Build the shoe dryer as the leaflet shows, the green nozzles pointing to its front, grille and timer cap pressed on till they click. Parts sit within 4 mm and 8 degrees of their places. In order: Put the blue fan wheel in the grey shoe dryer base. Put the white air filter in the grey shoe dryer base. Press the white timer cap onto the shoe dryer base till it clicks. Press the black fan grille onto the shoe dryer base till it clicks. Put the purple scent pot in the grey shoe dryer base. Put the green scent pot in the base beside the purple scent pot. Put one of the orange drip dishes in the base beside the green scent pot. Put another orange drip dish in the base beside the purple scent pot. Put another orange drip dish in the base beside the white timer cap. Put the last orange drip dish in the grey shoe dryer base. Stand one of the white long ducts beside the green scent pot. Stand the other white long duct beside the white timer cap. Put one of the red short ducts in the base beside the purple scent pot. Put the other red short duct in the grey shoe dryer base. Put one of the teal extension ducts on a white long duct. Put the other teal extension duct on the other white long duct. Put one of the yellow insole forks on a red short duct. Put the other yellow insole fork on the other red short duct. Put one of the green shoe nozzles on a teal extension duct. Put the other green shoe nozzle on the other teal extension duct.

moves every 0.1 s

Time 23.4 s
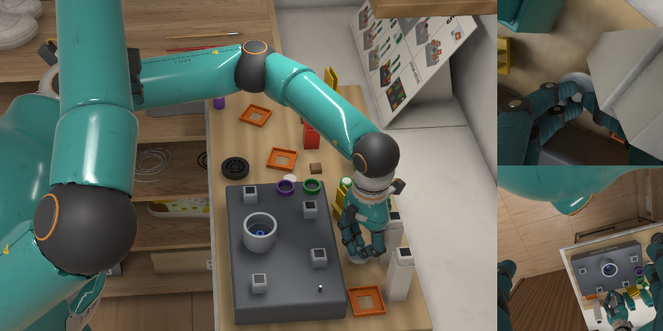C544 R457655426501600501514499599126t500425646i512574647m488574647e463623357 L551745445500600501556501417000t500510645i512490647m488496646e504687503

L500489500
L500478500
L500468500
L499462500
L498456500
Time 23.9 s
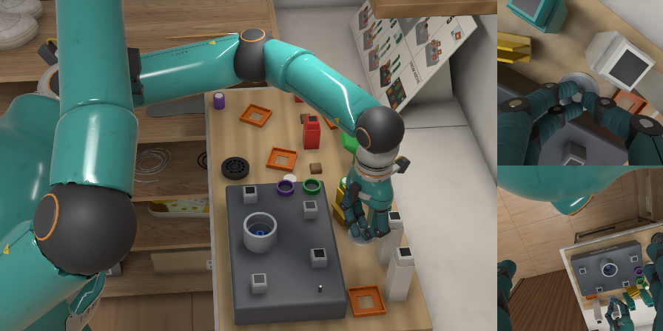C544 R457655426501600501514499599126t500425646i512574647m488574647e463623357 L551732445500600501556501417000t500510645i512490647m488496646e504680502

L493455500
L476466499
L457482498
L448493499501501501500
L447497499
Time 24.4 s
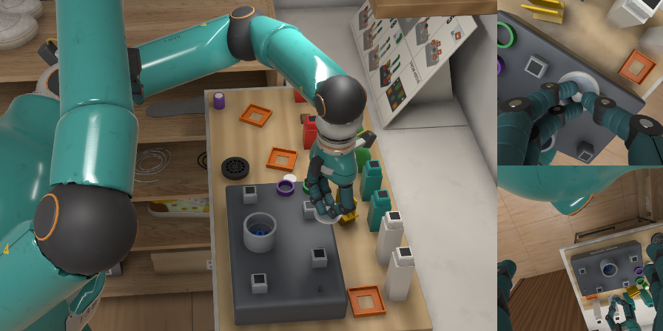C544 R457655426501600501514499599126t500425646i512574647m488574647e463623357 L532717445500600502555501417000t500510645i512490647m488496646e501673509

L449499498
L451500498e493495513
L456502498e494495510
L465504499
L475508499
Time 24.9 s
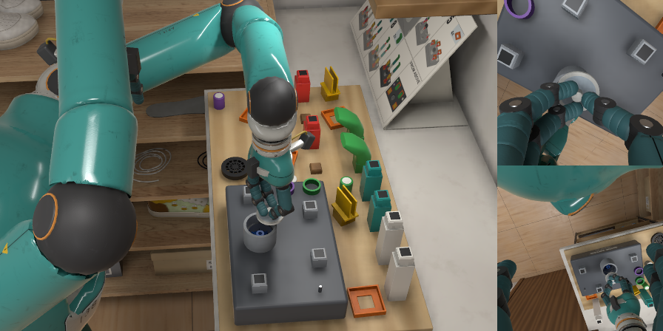C544 R456655426501600501514499599126t500425646i512574647m488574647e463623357 L509717444500600502555501417000t500510645i512490647m488496646e497671516

L484511499
L492507499
hold
L500501500500500501500
hold
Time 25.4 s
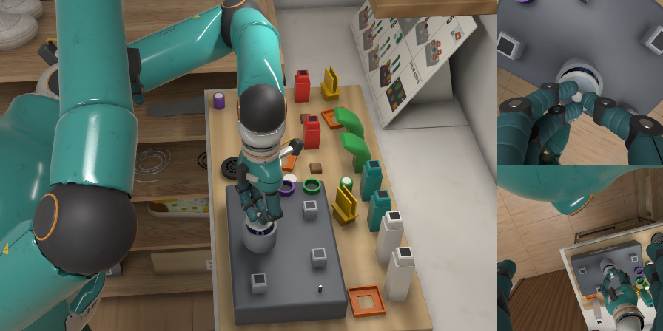C544 R457655426501600501514499599126t500425646i512574647m488574647e463623357 L506720444499600502555502417000t500510645i512490647m488496646e497672516

hold
L501501500
L501503500
L501504500
L500504500
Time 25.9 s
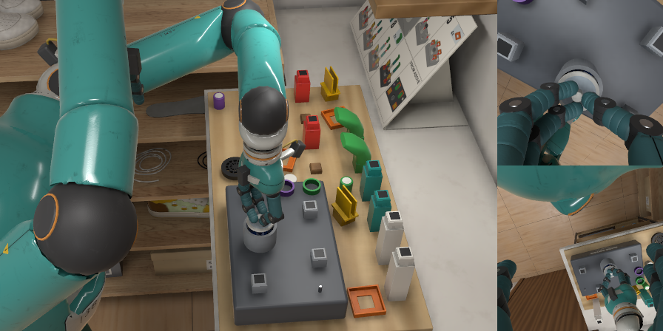C544 R457655426501600501514499599126t500425646i512574647m488574647e463623357 L507721444499600502555502417000t500510645i512490647m488496646e497673516

hold
L500501500
hold
hold
L500502500
L500504499
